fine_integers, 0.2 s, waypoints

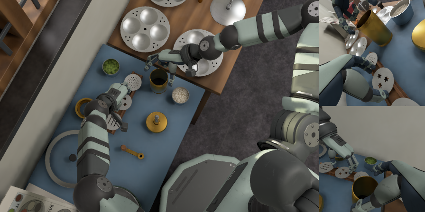R 475 -185 102, -2 61 -79, 100 3 -1, 78, tips 13 -6 104, 20 85 105, 5 85 105, -9 34 56. L 533 -60 35, -1 0 -100, -20 98 0, 52, tips 13 -8 105, 20 -72 106, 5 -72 105, -9 -34 56. Base. Camera 252 125 1272, 13 -19 -97, -80 -61 1
47486,-18494,10179,-18106,-18689,-6079,7780,1276,-572,10439,1991,8483,10518,517,8453,10481,-850,3380,5590,53342,-5982,3512,3151,-31152,-61,5164,1282,-753,10479,1976,-7161,10555,517,-7192,10529,-870,-3389,5562,0,0,0

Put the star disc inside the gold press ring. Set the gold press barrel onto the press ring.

47538,-18497,8788,-18118,-18681,-6102,7784,1278,-578,10437,1987,8479,10520,518,8457,10477,-849,3379,5612,53320,-6058,2428,3156,-31176,-18,5210,1288,-770,10474,1974,-7180,10555,517,-7148,10530,-873,-3396,5562,-2,-21,-2
